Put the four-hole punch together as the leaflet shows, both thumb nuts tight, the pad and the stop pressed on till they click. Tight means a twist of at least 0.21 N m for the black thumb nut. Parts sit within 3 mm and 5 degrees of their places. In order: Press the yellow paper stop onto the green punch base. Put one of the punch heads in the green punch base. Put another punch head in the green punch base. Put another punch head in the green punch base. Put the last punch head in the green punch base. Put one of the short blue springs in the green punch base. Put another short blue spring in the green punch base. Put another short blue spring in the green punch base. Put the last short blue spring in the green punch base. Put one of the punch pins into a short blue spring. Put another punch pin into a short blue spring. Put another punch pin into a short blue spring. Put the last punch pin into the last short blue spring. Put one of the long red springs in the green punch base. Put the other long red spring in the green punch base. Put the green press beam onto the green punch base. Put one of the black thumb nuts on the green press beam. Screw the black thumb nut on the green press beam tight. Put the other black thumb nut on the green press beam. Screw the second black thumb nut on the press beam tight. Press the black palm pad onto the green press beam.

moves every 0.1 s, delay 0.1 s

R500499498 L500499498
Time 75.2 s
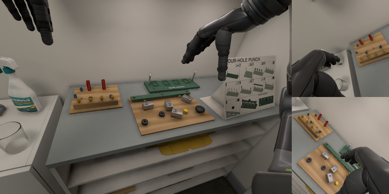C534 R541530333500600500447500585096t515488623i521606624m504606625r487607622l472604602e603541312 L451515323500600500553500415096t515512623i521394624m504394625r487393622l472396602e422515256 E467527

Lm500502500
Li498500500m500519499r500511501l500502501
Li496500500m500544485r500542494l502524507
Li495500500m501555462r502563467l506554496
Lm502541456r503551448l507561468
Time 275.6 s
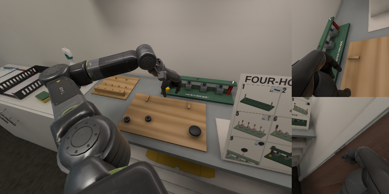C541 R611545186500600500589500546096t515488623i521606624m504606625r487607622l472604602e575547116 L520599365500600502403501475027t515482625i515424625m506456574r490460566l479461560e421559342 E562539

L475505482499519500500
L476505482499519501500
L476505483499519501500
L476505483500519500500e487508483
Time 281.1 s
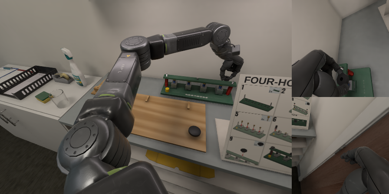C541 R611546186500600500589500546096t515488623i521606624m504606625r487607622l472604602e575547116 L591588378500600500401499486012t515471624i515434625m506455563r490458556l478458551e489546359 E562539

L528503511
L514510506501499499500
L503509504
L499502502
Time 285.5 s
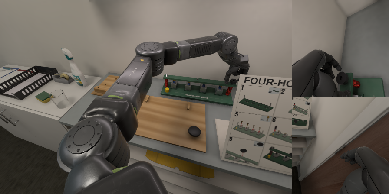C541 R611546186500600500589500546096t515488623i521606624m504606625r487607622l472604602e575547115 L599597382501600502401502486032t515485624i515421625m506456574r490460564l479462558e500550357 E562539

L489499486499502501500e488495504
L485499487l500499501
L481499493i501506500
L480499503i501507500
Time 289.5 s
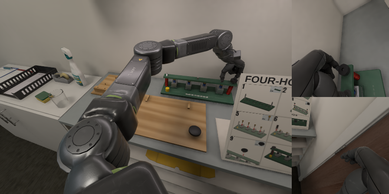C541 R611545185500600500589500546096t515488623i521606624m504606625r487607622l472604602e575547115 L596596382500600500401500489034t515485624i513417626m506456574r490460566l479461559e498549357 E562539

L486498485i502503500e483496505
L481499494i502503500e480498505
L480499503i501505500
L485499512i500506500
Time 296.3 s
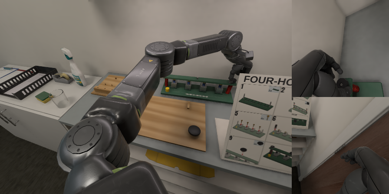C541 R611546186500600500589500546096t515488623i521606624m504606625r487607622l472604602e574547116 L603597385499600499401499484023t519482625i515431625m507456575r490460566l478461560e508550354 E562539

L484499481t499497500e473491509
L499498467t500499500
L516499473i502510499
L523499493i502513499
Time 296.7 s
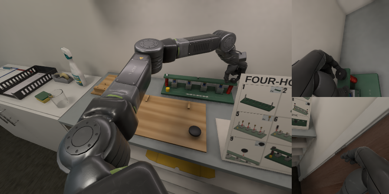C541 R611545185500600500589500546096t515488623i521606624m504606625r487607622l472604602e575547115 L598597380501600500401500483023t515476624i513420626m507456575r490460566l478461560e499547356 E562539

L515499517i500503500
L499500532i500499500
L482499523
L472500511t493498500i500499500
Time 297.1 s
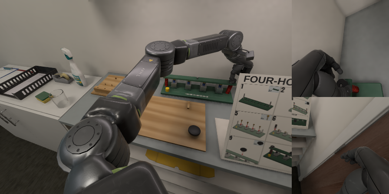C541 R611546186500600500589500546096t515488623i521606624m504606625r487607622l472604602e574547116 L604597384500600499401499484020t525479625i515431625m507456575r490460566l478461560e508549354 E562539

L479499502t494497499
Lt498499500
hold
Li501506499
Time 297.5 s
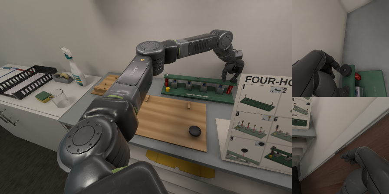C541 R611545185500600500589500546096t515488623i521606624m504606625r487607622l472604602e575547115 L597597386500600500401500484021t515477624i515425626m507456575r490460566l478461560e500549356 E562539

L499499495i501507499
L501499481i501507499
L506499467i501508499e496491500
L517499471i502512499e512494495
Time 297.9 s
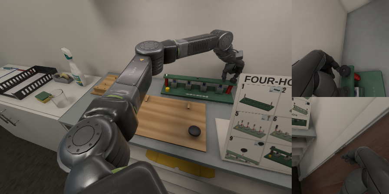C541 R611545185500600500589500546096t515488623i521606624m504606625r487607622l472604602e575547115 L597597383500600500402500483022t515477625i513422626m507456575r490460566l478461560e499547356 E562539

L523498486t501505500i503510499
L509498506i501502499
L493499514500499500500t500504500i500494500
L489500512500492499500i499493501
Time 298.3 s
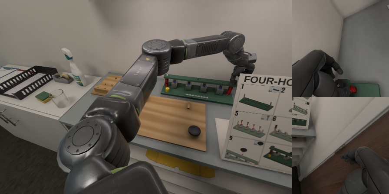C541 R611546186500600500589500546096t515488623i521606624m504606625r487607622l472604602e574547116 L603597381500600500401500484022t515481625i516432625m507456575r490460566l478461560e504548356 E562539

L494499505500485499500
L498498500500482500500
L500498499500481500500
L500499499500481500500e502489498
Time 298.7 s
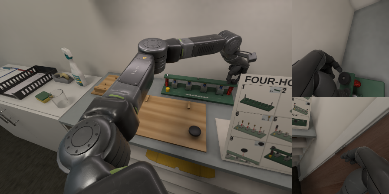C541 R611545185500600500589500546096t515488623i521606624m504606625r487607622l472604602e575547115 L601597382500600500406500466025t515481625i515425626m507456575r490460566l478461560e502546356 E562539

L499499499500481500500
L499498500500481500500
L499498500500481500500
L499499499500481500500
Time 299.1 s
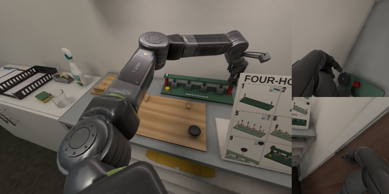C541 R611545185500600500589500546096t515488623i521606624m504606625r487607622l472604602e575547116 L601596382500600500422500437025t515481625i515425626m507456575r490460566l478461560e504542354 E562539

L499499500500481500500
L499499500500481500500
L499499500500481501500
L499499500500481501500e514493491
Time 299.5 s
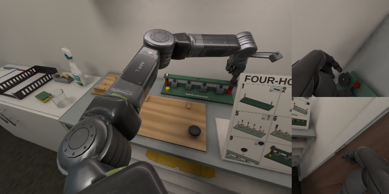C541 R611545185500600500589500546096t515488623i521606624m504606625r487607622l472604602e575547116 L601597382501600499440500420025t515481625i515425626m507456575r490460566l478461560e507540353 E562539

L499498499500483500500
L499498499501489500500
hold
L499499500500500500500
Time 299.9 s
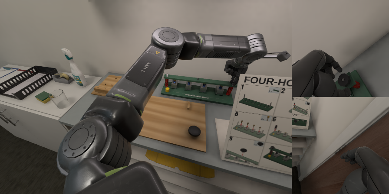C541 R611546186500600500589500546096t515488623i521606624m504606625r487607622l472604602e575547116 L601597382500600500462500408025t515481625i515425626m507456575r490460566l478461560e512539350 E562539

hold
hold
L499499499
L499500498t500495500i500504500
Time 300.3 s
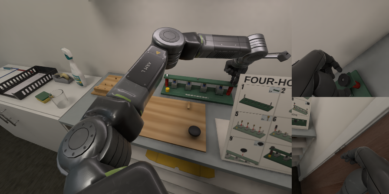C541 R611546186500600500589500546096t515488623i521606624m504606625r487607622l472604602e575547116 L601597382500600500461500408025t515481625i515425626m507456575r490460566l478461560e512539350 E562539

Lt500493500i500506500
L499499499i500506500
Lt500495500i500507500
Lt500495500i500507500
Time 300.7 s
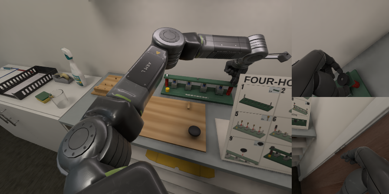C541 R611546186500600500589500546096t515488623i521606624m504606625r487607622l472604602e575547116 L601597382500600500461500408016t515475625i515431626m507456575r490460566l478461560e512539350 E562539

Lt500499499i500503499
Lt501493498i501508497m500500499r500500499l501500499
L499499500t501486496i502515495m500500497r500500497l501500497
L499499500500502500500t502480495i503519494
L499498500500507500500m500500497r500500497l501500497
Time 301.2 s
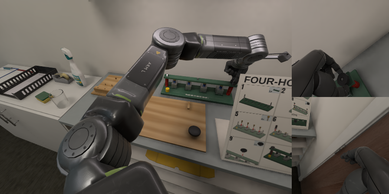C541 R611546186500600500589500546096t515488623i521606624m504606625r487607622l472604602e575547115 L601597382500600500461500408014t515474624i515434625m507456573r490460564l479461558e512539350 E562539

L499498500500513500500m500500497r500500497l501500498
L500498500500516499500t501488497i502513497m500500497l501500498
L499498500500516499500t500491498i502510498m500500497r500500497l500500498
L499498500500516500500i501510498m500500497l500500498
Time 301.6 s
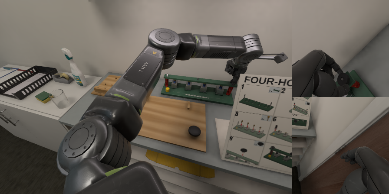C541 R611546186500600500589500546096t515488623i521606624m504606625r487607622l472604602e575547116 L601597382500600500444500417013t516473624i515434625m507456569r490460561l479461555e508541352 E562539

L499499500500516500500t498490497m500500497r500499497l500500498
L499499500500516500500t498492498i501508498m500500497l500499498
L499499500500516500500t498490497i502509497m500500497r500499498
L499499500500516499500t498489497i502511497m500500497
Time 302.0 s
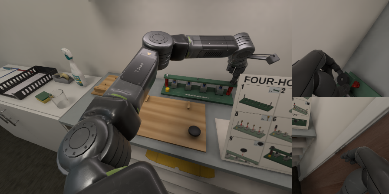C541 R611546186500600500589500546096t515488623i521606624m504606625r487607622l472604602e575547116 L601597382500600500426500433012t517473624i515435625m507456565r490459558l479460552e505543354 E562539

L498499500499516499500t497487496i502513496m500499498r499499499l500499499e494504504
L499499500499516500500t496485496i502515496
L499498500500516500500t496484495i503517494l500499499
L499498500500513500500t495483495i503518494r500499499
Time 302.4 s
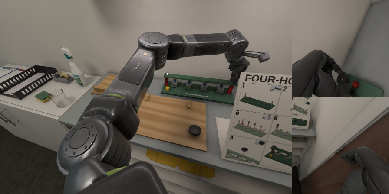C541 R611544185500600500589500546096t515488623i521606624m504606625r487607622l472604602e575547116 L601596381500600500414500450012t519472624i515435625m507455563r490458557l478459551e502543355 E562539

L499499500500508500500
L499499499500506499500t494483495r500499499
L499498500500506499500
L499498500500506500500
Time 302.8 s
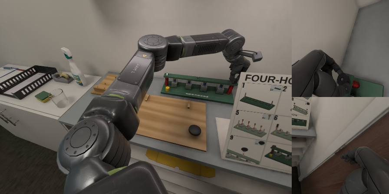C541 R611544185500600500589500546096t515488623i521606624m504606625r487607622l472604602e575547116 L601596382500600500407500462012t519472624i515435625m507455563r490458556l478458551e502545356 E562539

L499499500500506500500t492483495
L499499499500506500500
L499499500500506500500
L499499500500506500500
